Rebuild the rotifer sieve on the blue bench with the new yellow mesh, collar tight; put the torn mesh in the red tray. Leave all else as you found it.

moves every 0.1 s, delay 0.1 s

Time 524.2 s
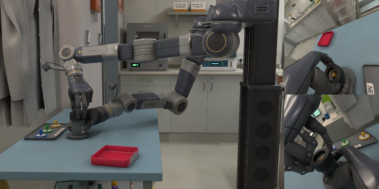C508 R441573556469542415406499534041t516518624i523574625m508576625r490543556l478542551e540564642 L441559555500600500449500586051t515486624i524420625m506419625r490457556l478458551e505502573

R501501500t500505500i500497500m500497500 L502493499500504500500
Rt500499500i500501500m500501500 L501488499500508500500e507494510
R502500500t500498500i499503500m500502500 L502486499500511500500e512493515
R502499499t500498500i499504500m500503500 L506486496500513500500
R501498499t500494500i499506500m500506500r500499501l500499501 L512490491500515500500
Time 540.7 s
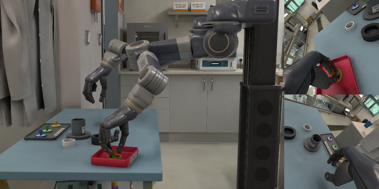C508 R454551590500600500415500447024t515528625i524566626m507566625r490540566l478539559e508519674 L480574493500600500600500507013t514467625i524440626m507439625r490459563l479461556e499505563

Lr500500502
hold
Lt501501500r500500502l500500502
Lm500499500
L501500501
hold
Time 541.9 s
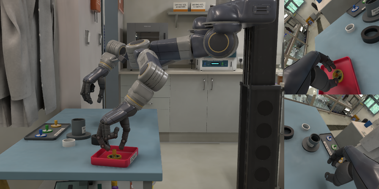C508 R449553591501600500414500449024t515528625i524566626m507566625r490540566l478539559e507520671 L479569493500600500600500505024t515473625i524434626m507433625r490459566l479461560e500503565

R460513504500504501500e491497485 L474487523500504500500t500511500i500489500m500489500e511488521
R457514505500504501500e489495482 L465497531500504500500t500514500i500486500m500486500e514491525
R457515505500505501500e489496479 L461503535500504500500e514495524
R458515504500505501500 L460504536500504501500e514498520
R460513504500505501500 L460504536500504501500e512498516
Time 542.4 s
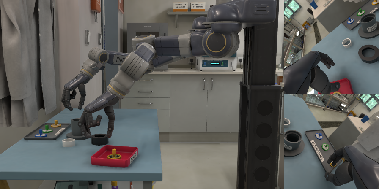C508 R426561593500600500410501456024t515528625i524566626m507566625r490540566l478539559e502518661 L462565508501600500600499497052t515486625i524420626m507419625r490459566l479461560e506498576

R464511504500504501500 L461504535500503500500
R473508502500503501500 L463503534500503500500
R483505501500502501500 L466503531500504501500
R492502501 L474502524500503501500e501501501
L483501516e499498499
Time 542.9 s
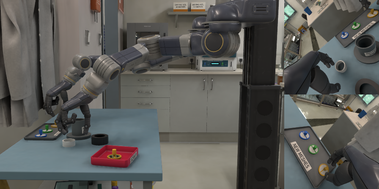C508 R411566594501600500408501461024t515528625i524566626m507567625r490540566l478539559e498516652 L443567524500600500600500491053t515487625i524419626m507419625r490459566l479461560e510499581

L492500507500501501500e499500499
R502498500
L501499499
hold
R501500500t500503500i500497500m500497501 L501500500t500498500
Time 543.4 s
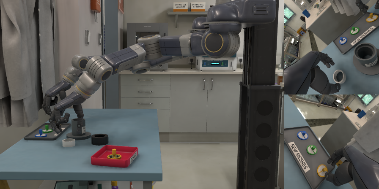C508 R411566594500600500408500461024t515528625i524566626m507567625r490540566l478539559e498516651 L438568529500600500599500489053t515487625i524419626m507419625r490459566l479461560e510499581

R501505499t500504499i499496499m500499500 L501506500t500494499i500502499m500502499r500500499l500500499
R502511499t500502499i500498499m500498500 L501513499t500498500m500502500r500500501l501500500
R502513499 L501516499t500496500i500502500m500502500r500500499l500500499
R501513500t499499500 L501515499t500502500r500500501l500500501
R501510500m500499500 L501512499
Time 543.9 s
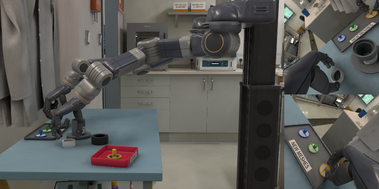C508 R411571594500600500408500461018t516531624i524563625m507564625r490540566l478539559e499518650 L438574529500600500599500489047t515483624i524421625m507421625r490459565l479461559e510502580

R501507500t500502500i500497500m500496500 L502509499t500497500i500504500m500504500
R501504499t500503500m500495500 Li500506500m500505500
R502501500500501500500t500503500i500496500m500495500 Lt500495500m500505500
R502499500t500503500i500496500m500495500 Lt500496500i500506500m500505500
R502499500500500500500t500503500i500496500m500495500 Lt500501500i500501500m500505500
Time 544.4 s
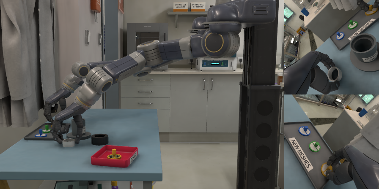C508 R411574594500600500408500462011t515533624i524559625m507558625r490540566l478539559e499520649 L438577528500600500599500489039t515481624i524427626m507426625r490459566l479461560e510504580

Rt500503500i500496500m500495500 Lt500500499i500502500m499500500
R501499500t500499500i500496500m500495500 L501500500t500495499i499503499m500500499r500500499l500500498
Ri499495500m500500499 Lr500500497
Rt500504499i499500500m499498499 Lm500501500l501500497
Rt500506499r500500498l501500498 Lr500500497
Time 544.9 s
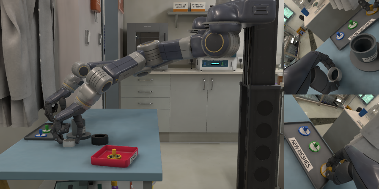C508 R410574594500600500408500461007t515532624i524554626m507554625r490540566l478539559e499520649 L438577528500600500599500489038t515480624i524428625m506427625r490459564l478461558e510504580

Ri500501499r500500497 L501499500r500500497l500499498
Ri500498499r500500497l501500497
Rr500501498l500501498
R502499500r500501498
hold
hold
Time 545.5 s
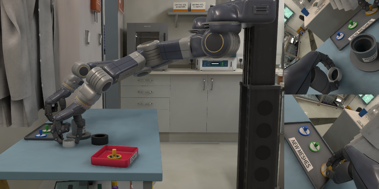C508 R411574594500600500408500461005t515535624i524556625m506554626r490541562l479540556e499520650 L438577528500600500599500489038t515480624i523428625m506428625r490459561l478460556e510504580

hold
R502490500 L501497500500502500500
R502479499500499500500 L501493500500505500500e496495496
R506468494500497500500 L501490500500506500500e495494495
R513464486500496500500 L501488500500507500500e495494495
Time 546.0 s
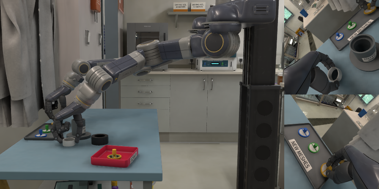C508 R411570594500600500408500461005t515535624i524556625m506554626r490541561l479540556e499518650 L438575528500600500599500485038t515480624i523428625m506428625r490459561l478460556e509504579

R522470474500496500500 L501484499500510500500
R529479464500496500500e497492497 L501479499500514500500
R534486458500496500500e497495493 L502478496500516500500
R534488458500497500500e497496489 L503479492500516500500
R534489458500497500500e496496485 L504481488501515500500
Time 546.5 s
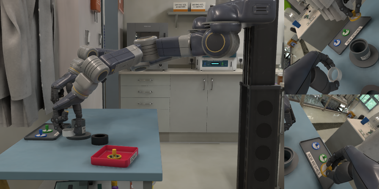C508 R425556577500600500411500454005t515535624i524556625m506554626r490541561l479540556e497513650 L438565527500600499592500462038t515480624i523428625m506428625r490459561l478460556e504498574

R533489458500496500500e496495483 L504483486501515500500
R531492462500496500500 L504484484500515500500
R527497468500497499500 L504484484500515500500
R518505480500498499500 L504487488500511500500
R509511491500498500500 L503491493500507500500
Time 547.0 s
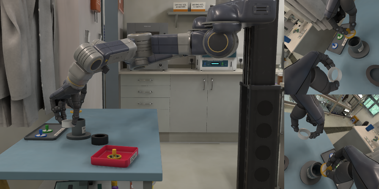C508 R439552558500600500414500449005t515535624i524556625m506554626r490541561l479540556e496512643 L440557520500600500580500439038t515480624i523428625m506428625r490459561l478460556e499496565

R503508498 L502496498
R501502500499499500500 L501498500500501500500
hold
hold
R501504501
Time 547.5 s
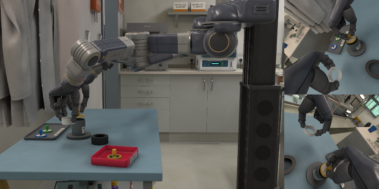C508 R441556556500600500415500447005t515535624i524556625m506554626r490541561l479540556e496514641 L440555518500600500575500434038t515480624i523428625m506428625r490459561l478460556e498496562

R500508502
R499509502
R500507501
R501506500
R502505500t499503499
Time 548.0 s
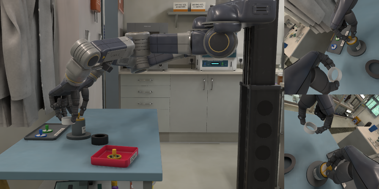C508 R441559556500600500415500447005t515535624i524556625m506554626r490541561l479540556e497516642 L440555518500600500575500434038t515480624i523428625m506428625r490459561l478460556e498496562

R502503501t500501500i500499500m500499500
R501501501500501500500t500499500i500501500m500501500
Rt500498500i500503500m500502500
Rt500497500i500504500m500504500
Rt500496500i500505500m500505500
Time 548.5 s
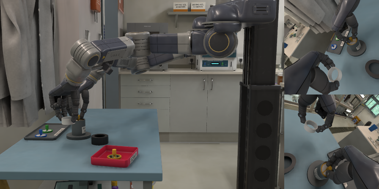C508 R441561556500600500415500448008t515533624i524557625m506555626r490541561l479540556e497517641 L440555518500600500575500434038t515480624i523428625m506428625r490459561l478460556e498496562

Ri500506500m500508500r500500502l500500502
Rr500499503
Rr500499503
R502497501t500495500i500505500m500506499r500500502l500500501
R502491501497502500500t500487500i500513500m500513499r500500502
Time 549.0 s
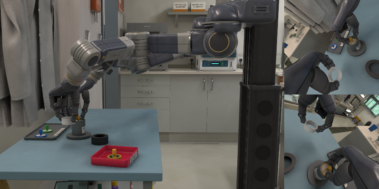C508 R441561556500600500415500448020t515529624i524564625m506565626r490540564l478540558e497517642 L440555518500600500575500434038t515480624i523428625m506428625r490459561l478460556e498496562

R501486502494504500500t500480500i500520500m500520500l500499501
R501486504493505499500t500481500i500518500m500518500e501499510
R503488506492506499500e502501513
R504492510490507499500l501500501
R506496513487508499500
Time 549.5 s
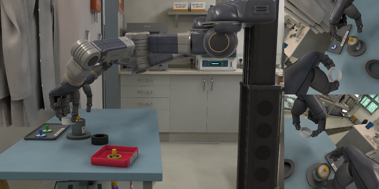C508 R441555558501599488411495456066t515506624i524587625m506587625r490540566l478539559e498518648 L440555518500600500575500434038t515480624i523428625m506428625r490459561l478460556e498496562

R507498517485510499500
R507499519485511499500
R507500519485511498500
R508501518485510498500
R508502518485510499500e525526520
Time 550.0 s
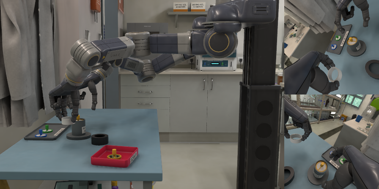C508 R444554565499593464404488474068t515505624i524587625m506588625r490540566l479539560e506529659 L440555518500600500575500434038t515480624i523428625m506428625r490459561l478460556e498496562

R508503518484510499500e527526517 L501500503500499500500
R508504516484510499500 L502499509500496500500
R507505514485510498500 L502498518500492500500e509496519
R506506512485511498500 L502496528500488500500e516495530
R505509510485511499500 L502496534500485500500e522496536
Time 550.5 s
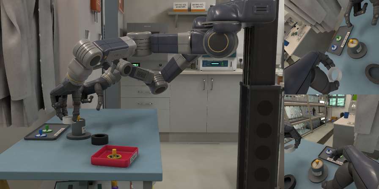C508 R447555573492579439401487496068t515505624i524587625m506588625r490540566l479539560e521544667 L440555522500600500579500439038t515480624i523428625m506428625r490459561l478460556e500495566

R505511508485510499500 L502497535500484500500e526497537
R504512505485510499500 L503497535500484500500e528499535
R503513503485511499500 L503498536500484500500e531500534
R502515500485511498500 L502499537500483500500e533500531
R501517499485510498500 L502501535500483500500e532502527
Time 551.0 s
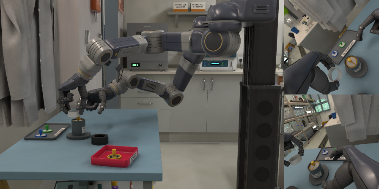C508 R449560577479559422402492520068t515505624i524587625m506588625r490540566l479539560e540558662 L441553541500600500594500465038t515480624i523428625m506428625r490459561l478460556e514493586

R501515498487508499500 L501500531500485500500e528503521
R501510498491506500500 L501500522500489500500e520502514
R501508498495504500500 L502502514500493500500e514502509
R501503498498502500500
L501500501
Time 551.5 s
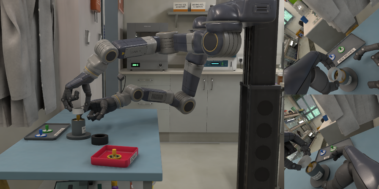C508 R448567576469543415406499534068t515505624i524587625m506588625r490540566l479539560e552565654 L441554556500600500599500488038t515480624i523428625m506428625r490459561l478460556e527494596

hold
hold
L501505499
L501510498
L501510498
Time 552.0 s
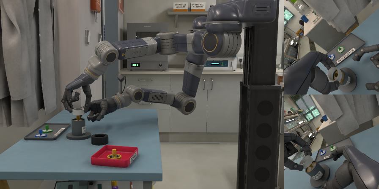C508 R448567576469542415406499534068t515505624i524587625m506588625r490540566l479539560e552566653 L441557556500600500599500489038t515480624i523428625m506428625r490459561l478460556e528495596

L501507499
L501506499
L501505500
L501505500
L501505500t501497500i500502500
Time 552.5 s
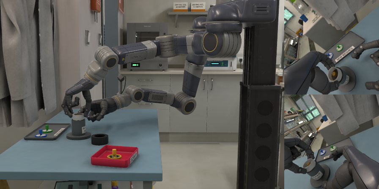C508 R448567576469542415406499534068t515505624i524587625m506588625r490540566l479539560e552566653 L441560556500600500599500489038t515480624i523428625m506428625r490459561l478460556e527497596

Lt500499500i500501500
Lt500501500i500499500m500499500
Lt500502500i500498500m500497500
Lt500503500i500496500m500496500
Lt500504500i500496500m500495500
